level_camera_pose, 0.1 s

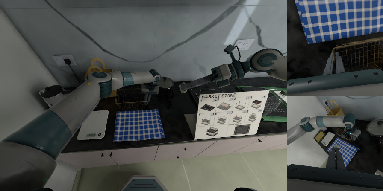R 193 326 367, -79 59 17, 58 61 54, 3. L 20 650 548, -17 99 -2, -98 -17 -8, 5. Base. Head 0 46. Camera 1530, 0 72 69, 100 0 0
R548581342421559517558561554003 L505663387483599498402483492005 B500500500 E500500

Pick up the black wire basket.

R548581342421559517558561554000 L505657387483598499402483492000 E499500
